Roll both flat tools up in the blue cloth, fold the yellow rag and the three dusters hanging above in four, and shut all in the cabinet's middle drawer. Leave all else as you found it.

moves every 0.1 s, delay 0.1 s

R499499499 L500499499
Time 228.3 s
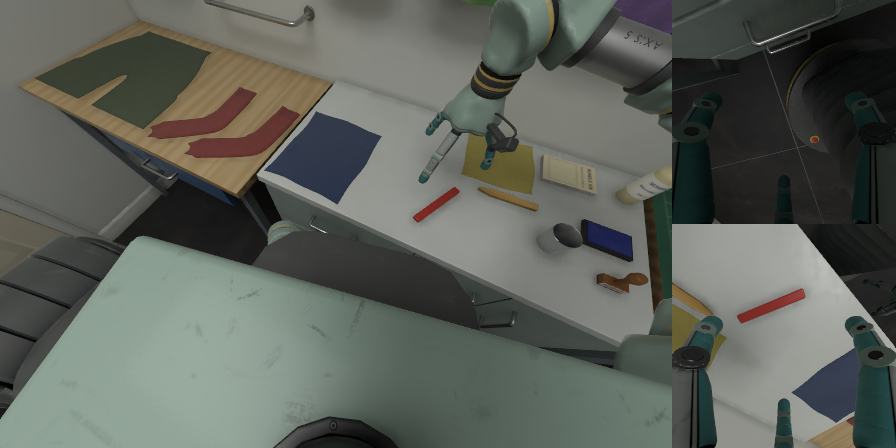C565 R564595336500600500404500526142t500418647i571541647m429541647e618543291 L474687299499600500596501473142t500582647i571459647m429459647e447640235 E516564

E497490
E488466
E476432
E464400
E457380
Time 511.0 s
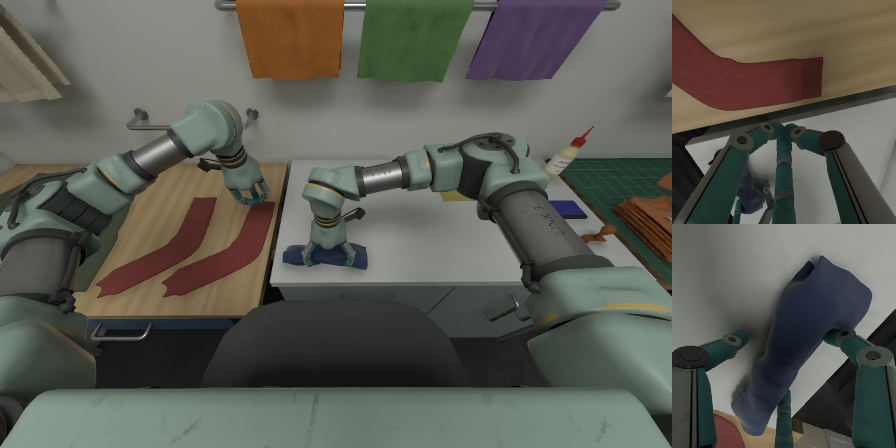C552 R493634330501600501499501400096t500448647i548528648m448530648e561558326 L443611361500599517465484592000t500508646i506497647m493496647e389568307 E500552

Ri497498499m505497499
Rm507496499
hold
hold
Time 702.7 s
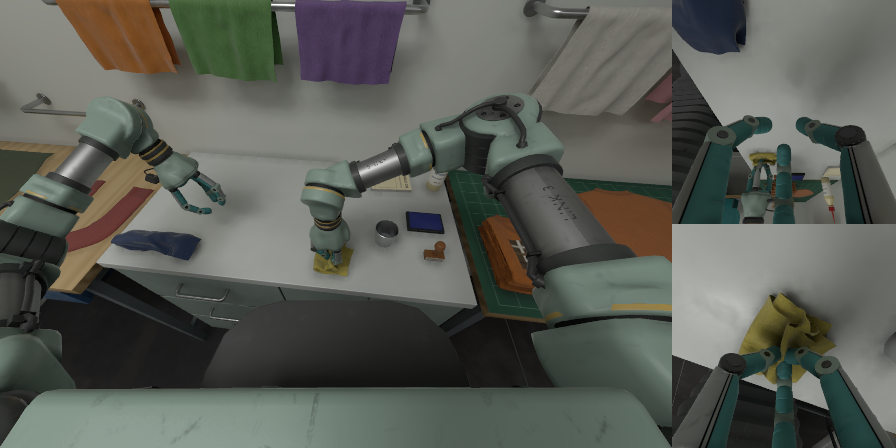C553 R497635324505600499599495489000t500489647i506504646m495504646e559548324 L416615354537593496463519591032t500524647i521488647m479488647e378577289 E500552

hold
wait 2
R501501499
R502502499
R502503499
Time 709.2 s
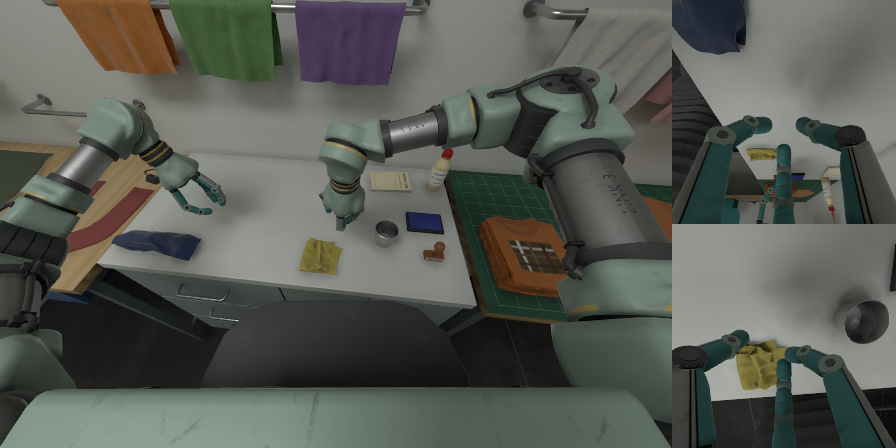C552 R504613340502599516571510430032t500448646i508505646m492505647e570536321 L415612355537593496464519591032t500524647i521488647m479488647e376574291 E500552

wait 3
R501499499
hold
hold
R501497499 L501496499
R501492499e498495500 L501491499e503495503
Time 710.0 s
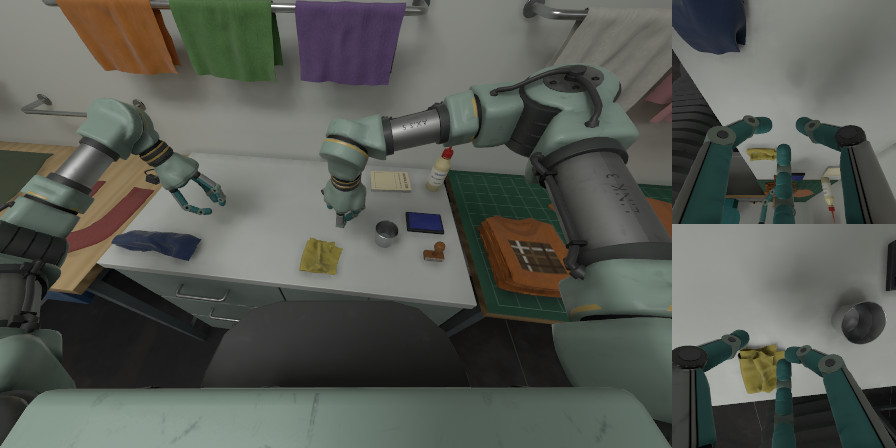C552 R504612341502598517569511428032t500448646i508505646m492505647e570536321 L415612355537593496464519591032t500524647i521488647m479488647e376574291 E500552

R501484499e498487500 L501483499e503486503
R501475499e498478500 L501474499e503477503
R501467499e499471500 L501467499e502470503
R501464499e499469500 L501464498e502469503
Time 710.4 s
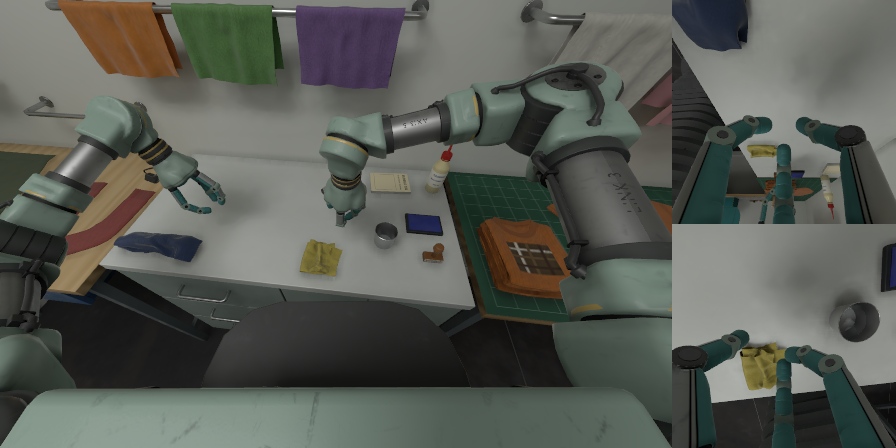C552 R504609341502599517569511428032t500448646i508505646m492505647e570531320 L415609355537593496464519591032t500524647i521488647m479488647e376570291 E500552

R501466499e499470500 L501466498e502470503
R501469499e498472500 L501469499e503472503
R501471499e498473501 L501470499e503472503
R501471499e498473501 L501470499e503472503
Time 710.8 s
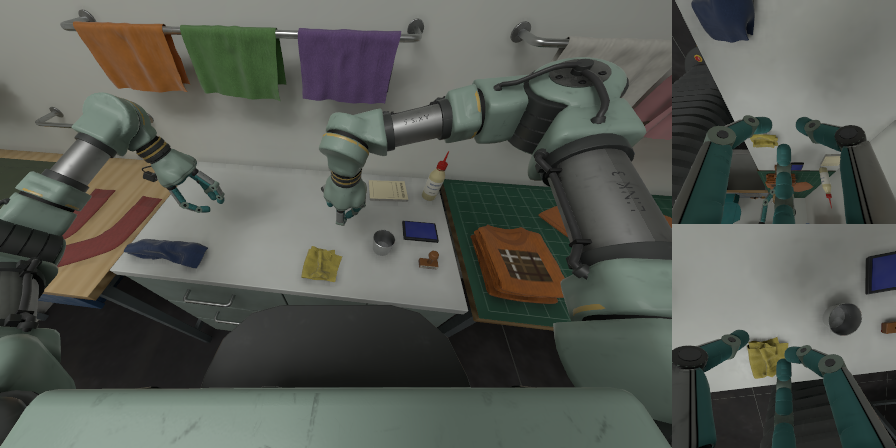C552 R507608342501598517570511430032t500448646i508505646m492505647e574532323 L417608354537593496462518591032t500524647i521488647m479488647e379571289 E500552

R501470498e498472501 L501469499e503471503
R501469498e498472501 L501469499e503471503
R501471498e498473501 L501471499e503472503
R501476499e498477501 L501476499e503475502
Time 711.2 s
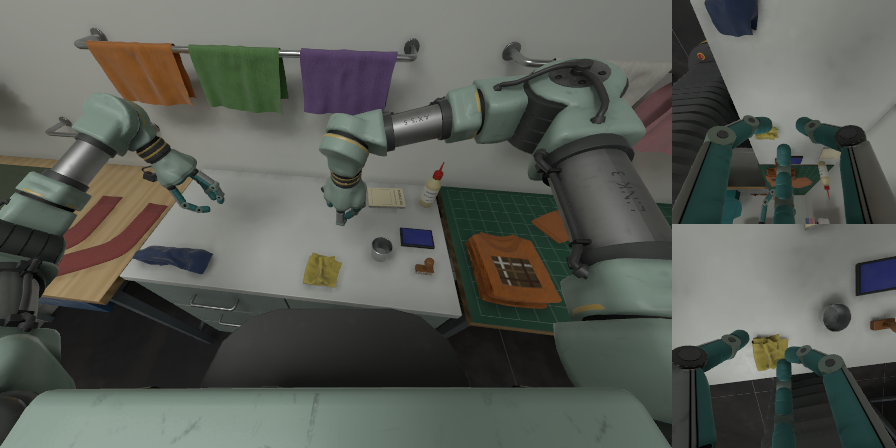C552 R507606345502599517569511429032t500448646i508505646m492505647e574530325 L418606358537593496463519591032t500524647i521488647m479488647e380569294 E500552

R501484499 L502484498e503483502
hold
hold
L501498499
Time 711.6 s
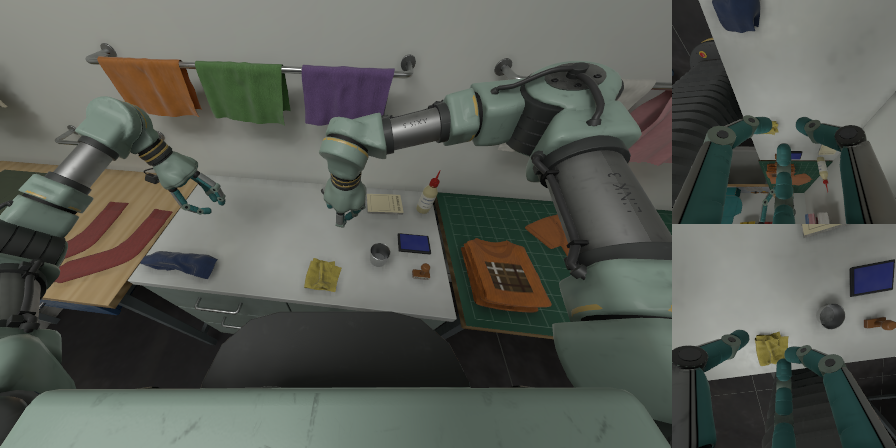C552 R506617342501598517570511429032t500448646i508505646m492505647e572540323 L417617355537593496463519591032t500524647i521488647m479488647e378579290 E500552

hold
hold
hold
R503494500501502501500t500519500i516509501m484509500 L503493499501500500500t500504500i504498500m496498500
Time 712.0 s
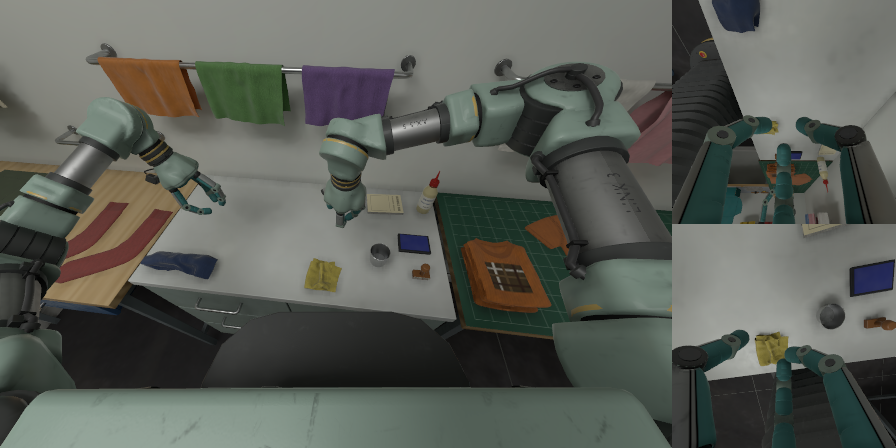C552 R505607347501599517570511429032t500448646i508505646m492505647e571531328 L416607360537593496463519591032t500524647i521488647m479488647e377570295 E500552

R505489502501504502500i520512501m480512500 L506488501502500500500t500509500i508496500m492496500
R508481505502507503500i517510500 L510478504504500500500
R510473507503510505500 L515470507506500501500
R513466511504514507500m496502500 L520461510508500501500
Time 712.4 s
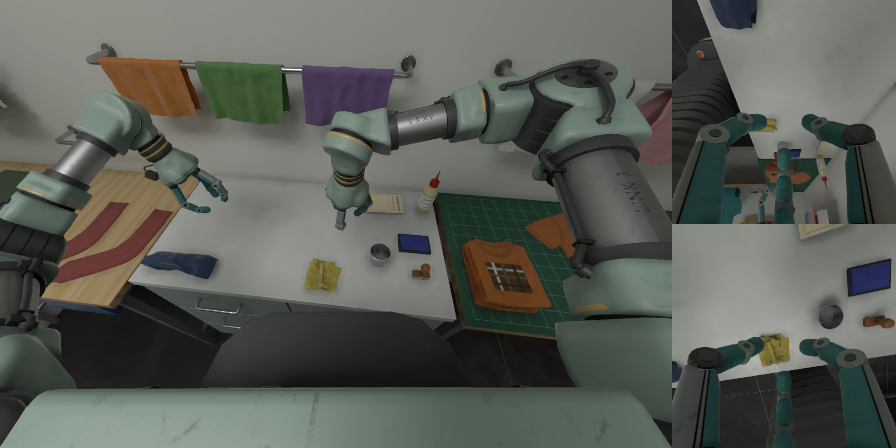C552 R506603349500598519565514425048t500466646i527516647m473516647e574528327 L418602361537593499463515592049t500533647i528484647m472484647e378568296 E500552

R515461513504516508500 L524456513510499502500
R516459516505517509500 L526453515511499502500
R516458518505518509500 L528453516511499502500
R516458519505518509500 L528454517511499501500
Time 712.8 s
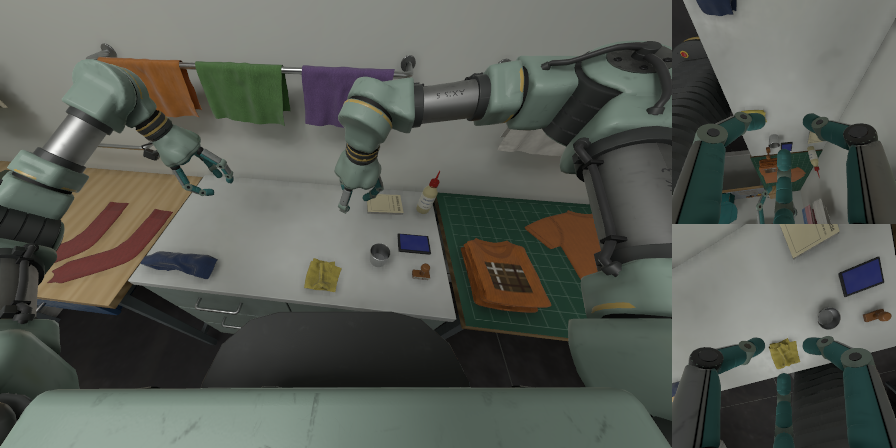C552 R511591354495597524548524416050t500467646i528516647m472516647e582524324 L425589367535593510462504592050t500533647i529484647m471484647e380562300 E500552

R515458520505518509500 L529456518511500501500
R514459521505518509500 L530457518511500501500
R514460523505518509500 L531458519511499502500
R514462523505518509500 L532460520512499502500
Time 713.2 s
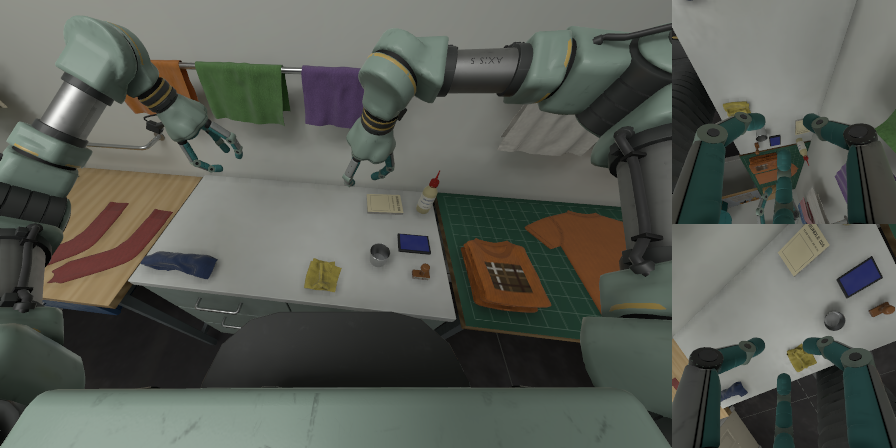C552 R514585355491595530530531410050t500467646i528517647m471516647e586526315 L432582366534592520462494592050t500533647i529484647m471484647e383563298 E500552

R514463524505518509500 L532461521512499502500
R513464525505518509500 L532463521512499502500
R512465526505518509500 L533464521511499501500e531488523
R511465527506518510500 L533467522511500501500
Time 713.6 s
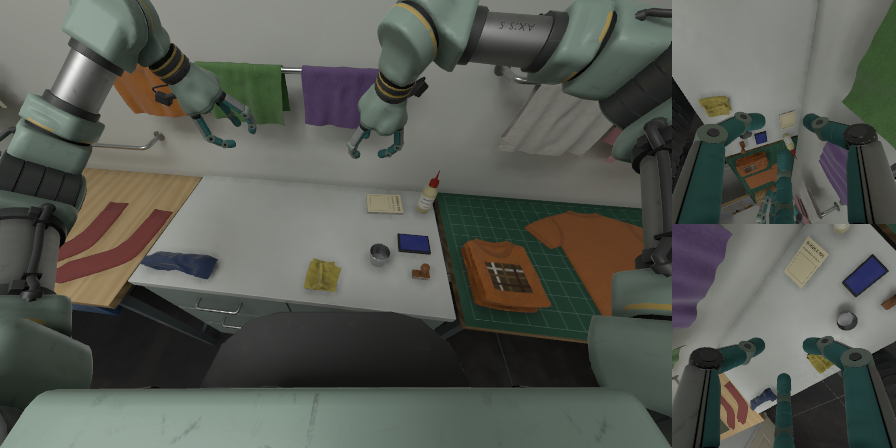C552 R517573363488592537508538408050t500467646i528517647m471516647e589523312 L442570374531589532461481590050t500533647i529484647m471484647e390557305 E500552

R511466527506517510500 L534468523511500500500
R511468528507516511500 L534469524511500499500
R510469529508515511500 L536470525511500499500
R510469531509514512500 L536471526510500499500
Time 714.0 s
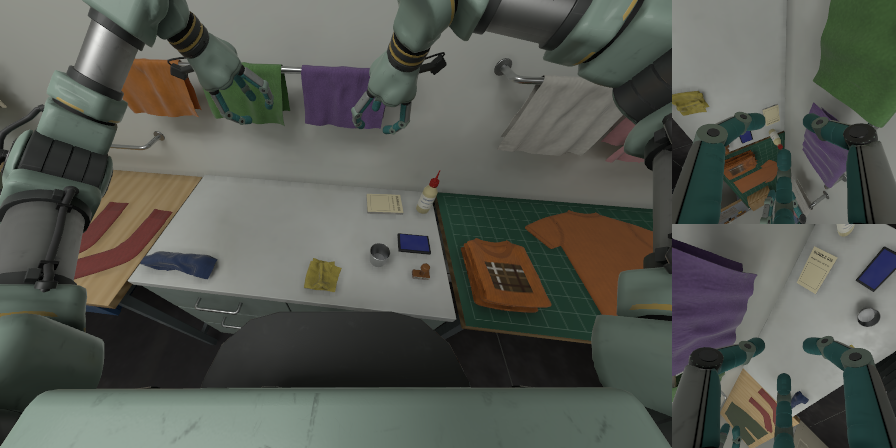C552 R525560376486587547483544412050t500467646i528517647m471516647e593520312 L458558385531584544461470587050t500533647i529484647m471484647e405551315 E500552

R510470532509513512500 L537472527510500499500
R510471534509513512500 L538473528510499499500
R509473535508513511500 L538475528511499499500
R508475535508513511500 L538477528511499499500
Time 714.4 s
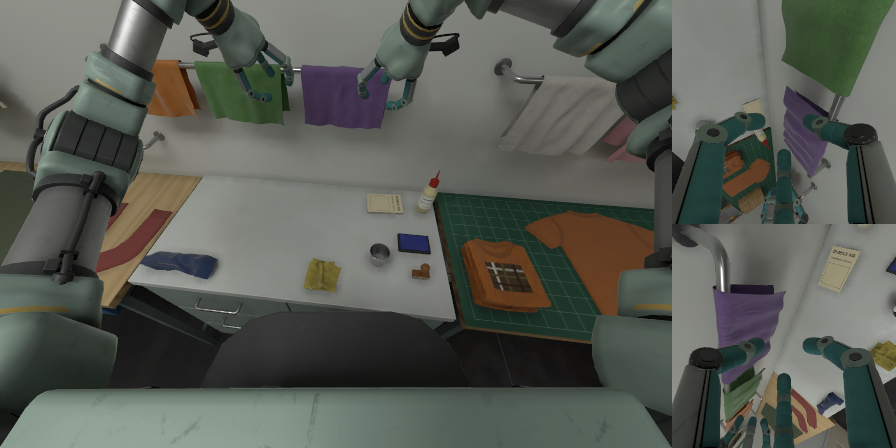C552 R528551387482580557464549420050t500467646i528517647m471516647e593520312 L470549395532579552461461583050t500533647i529484647m471484647e418547321 E500552

R507477533508512510500 L536480527510500499500
R506480530507511509500 L532482524509500499500
R505482526506509508500 L527485521508500499500
R503486520505507506500 L521489515506500499500
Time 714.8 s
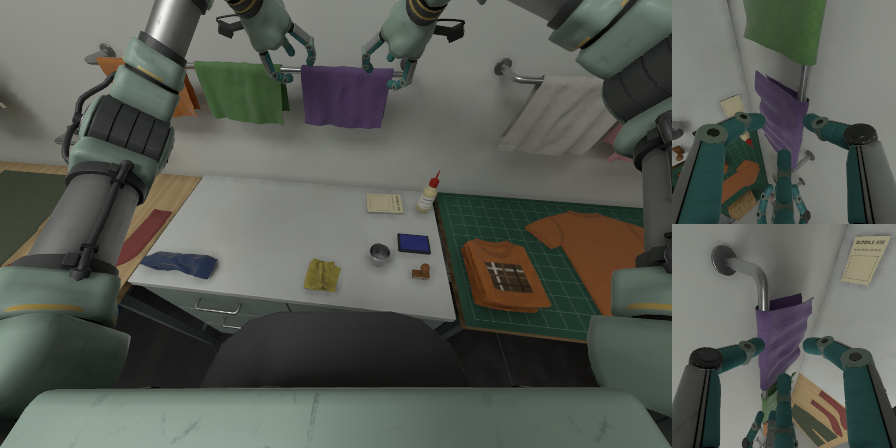C552 R530544398482574565449550430050t500467646i528517647m471516647e590521314 L481543404533573560460453579050t500533647i529484647m471484647e429544324 E500552

R502490513504505505500 L514492510504500499500
R501494507 L508495505
hold
hold
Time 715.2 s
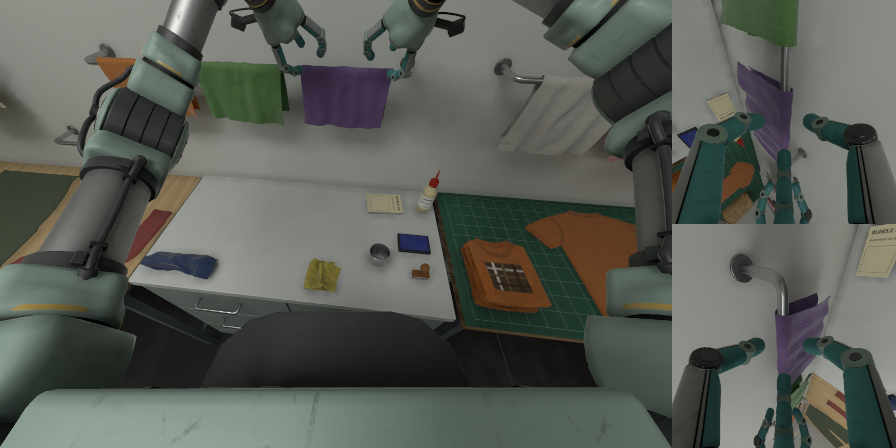C552 R530542402481571568444549434050t500467646i528517647m471516647e589521314 L485542407533571562460451577050t500533647i529484647m471484647e433543324 E500552

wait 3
R499499498
R498498498 L498498497
hold
R498498498
hold
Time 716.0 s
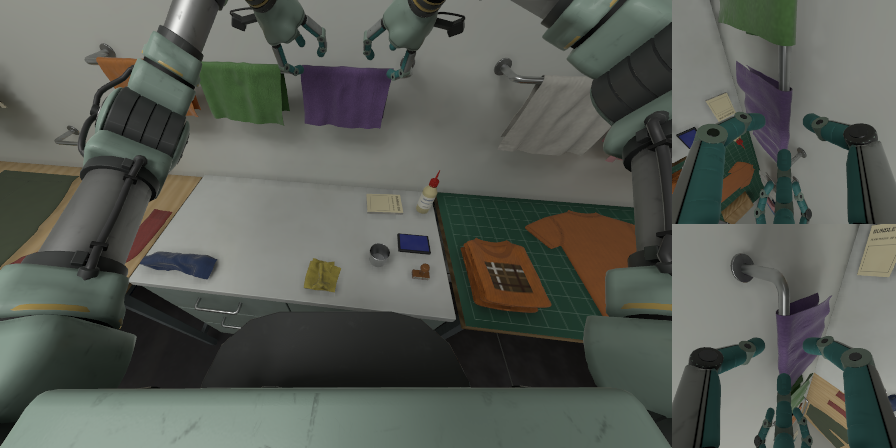C552 R530542402481571568444550434050t500467646i528517647m471516647e589521314 L485542407533571562460451577050t500533647i529484647m471484647e433543324 E500552

hold
hold
Lm496497500
Lm494496501
Lm494496501
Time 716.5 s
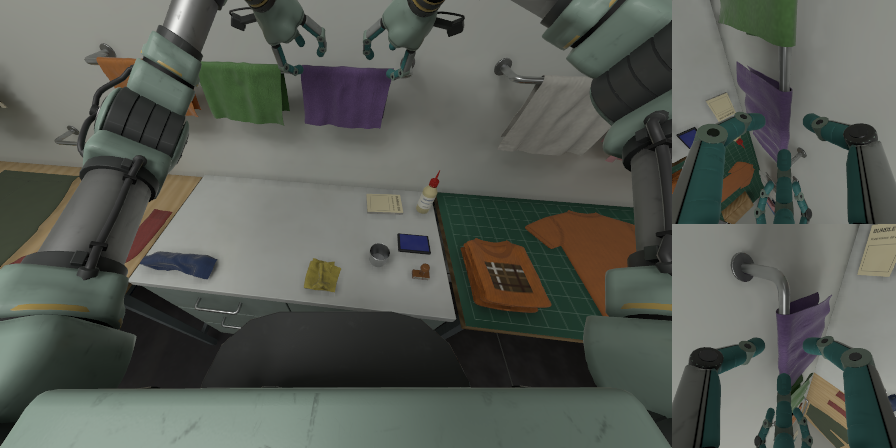C552 R530542402482571568444550434050t500467646i528517647m471516647e589521314 L485542407533571562460451577051t500533647i529484647m470483647e433543324 E500552

Lm494496501
Lm495497500
Lm495497500
Lm495498500
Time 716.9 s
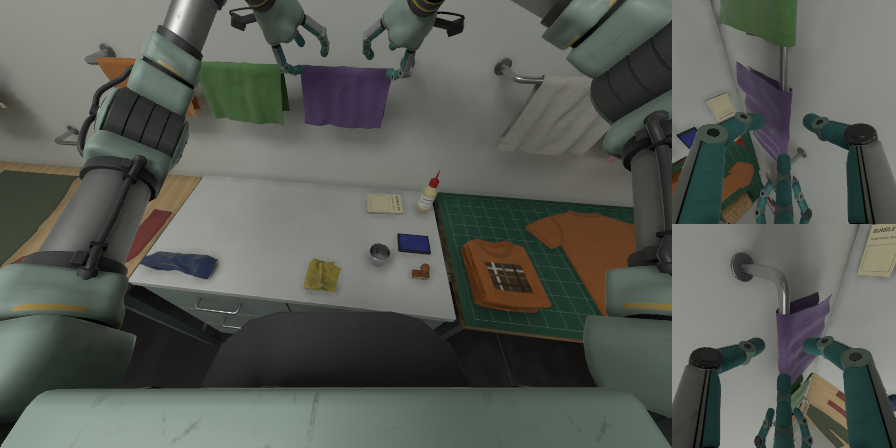C552 R530542402482571568444550434050t500467646i528517647m471516647e589521314 L485542407533571562460451577057t500533647i529484647m463478648e433543324 E500552

Lm495498499
Lm496498499
Lm496497499
Lm495497499
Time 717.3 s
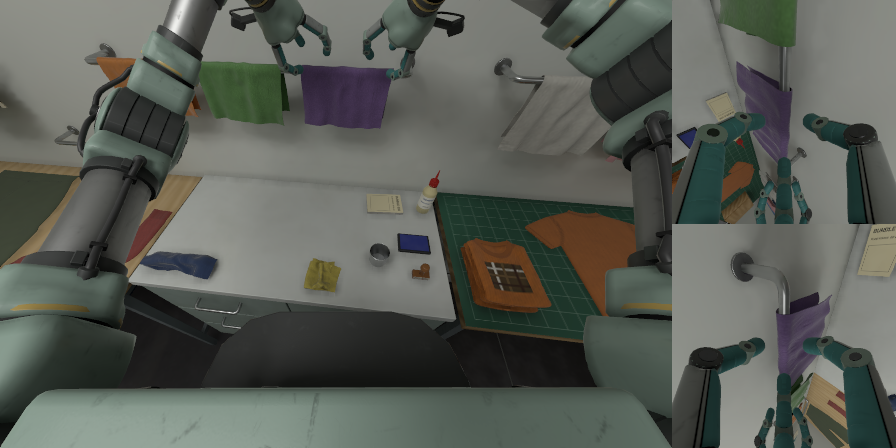C552 R530542402482571568444550434050t500467646i528517647m471516647e589521314 L485542407533571562460451577060t500533647i529484647m458476647e433543324 E500552

hold
hold
hold
Rm493504501
hold
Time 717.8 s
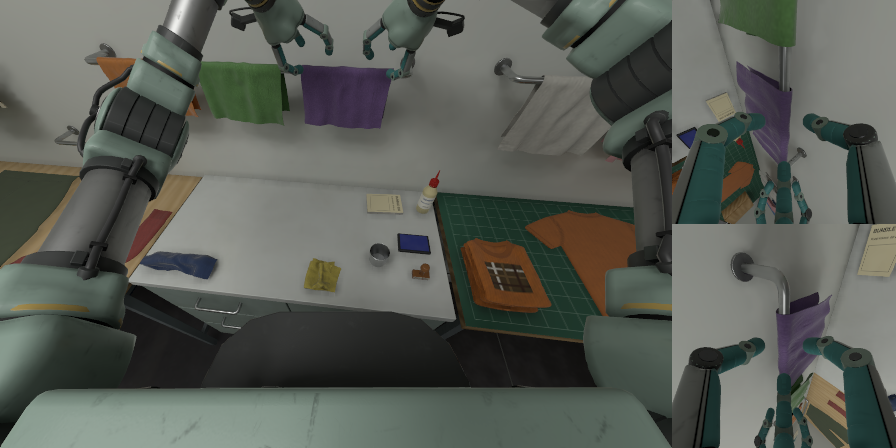C552 R530542402482571568444550434050t500467646i528517647m471516647e589521314 L485542407533571562460451577064t500533647i529484647m453473647e433543324 E500552

Rm493504501
Rm494503500
Rm495503500
Rm495503499
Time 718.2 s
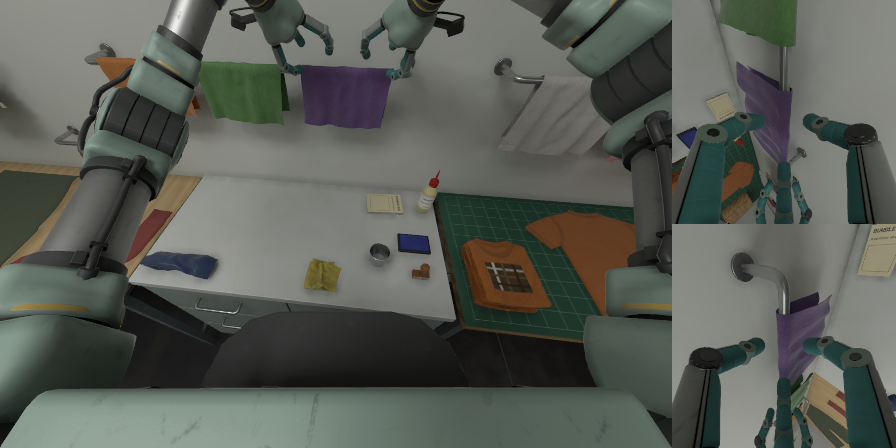C552 R530542402482571568444550434057t500467646i528517647m463521648e589521314 L485542407533571562460451577064t500533647i529484647m453473647e433543324 E500552

Rm495503499
Rm495503499
Rm494503499
Rm495503500
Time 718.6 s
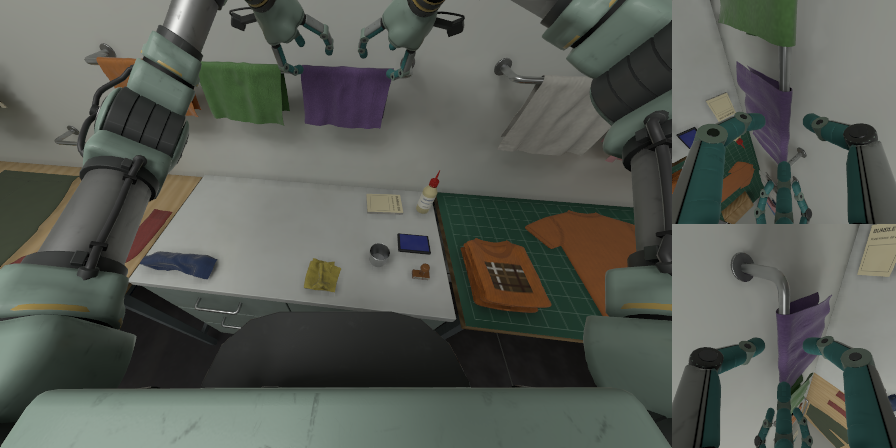C552 R530542402482571568444550434062t500467646i528517647m457525647e589521314 L485542407533571562460451577064t500533647i529484647m453473647e433543324 E500552

Rm497502500
hold
hold
R500501500 L499501500
R500504503 L500504502
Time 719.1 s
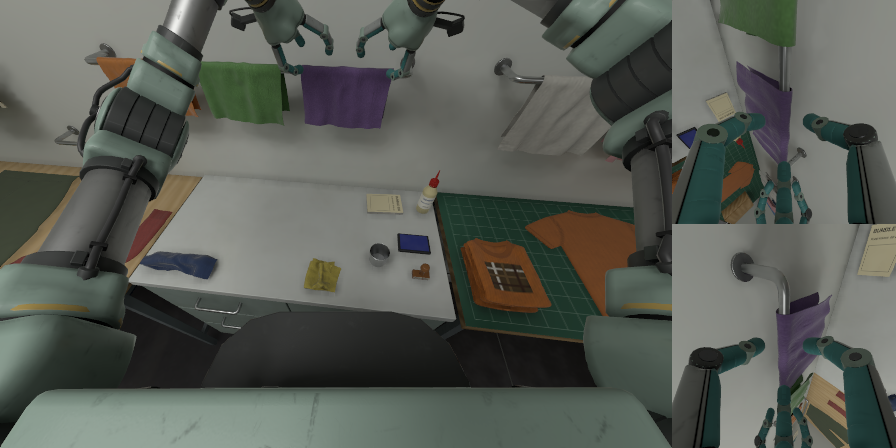C552 R530542402482571568444550434064t500467646i528517647m453527647e589521314 L485542407533571562460451577064t500533647i529484647m453473647e433543324 E500552

R501507506 L500507505
R501509508 L501509508
R501510509 L500510509
R501510509 L501511509
